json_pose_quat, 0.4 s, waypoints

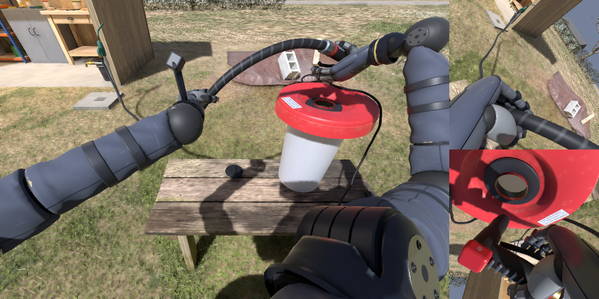R 333 -728 945, 89 -45 11, 25 26 -93, 62, tips 15 9 124, 21 85 126, 4 85 125, -12 86 121, -28 88 109. L 500 -392 882, 12 -98 -13, -96 -15 23, 2, tips 1 -32 122, 21 -47 123, 3 -51 125, -11 -69 121, -20 -98 103. Head -45 39. Camera 113 -62 1095, 55 -55 -63, -70 -71 0
{"right": {"position": [0.333, -0.728, 0.945], "rotation": [0.494, -0.245, 0.620, -0.558], "gripper": 0.062, "thumb": [0.015, 0.009, 0.124], "index": [0.021, 0.085, 0.126], "middle": [0.004, 0.085, 0.125], "ring": [-0.012, 0.086, 0.121], "little": [-0.028, 0.088, 0.109]}, "left": {"position": [0.500, -0.392, 0.882], "rotation": [0.490, 0.617, -0.429, 0.441], "gripper": 0.002, "thumb": [0.001, -0.032, 0.122], "index": [0.021, -0.047, 0.123], "middle": [0.003, -0.051, 0.125], "ring": [-0.011, -0.069, 0.121], "little": [-0.020, -0.098, 0.103]}, "head": [-0.782, 0.680]}

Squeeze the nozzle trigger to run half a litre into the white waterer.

{"right": {"position": [0.332, -0.727, 0.947], "rotation": [0.495, -0.245, 0.619, -0.558], "gripper": 0.051, "thumb": [0.015, 0.015, 0.124], "index": [0.021, 0.080, 0.126], "middle": [0.004, 0.080, 0.125], "ring": [-0.012, 0.081, 0.121], "little": [-0.028, 0.083, 0.109]}, "left": {"position": [0.495, -0.391, 0.888], "rotation": [0.507, 0.638, -0.391, 0.428], "gripper": 0.000, "thumb": [0.021, -0.080, 0.098], "index": [0.019, -0.029, 0.113], "middle": [0.005, -0.036, 0.117], "ring": [-0.012, -0.063, 0.120], "little": [-0.027, -0.081, 0.109]}}
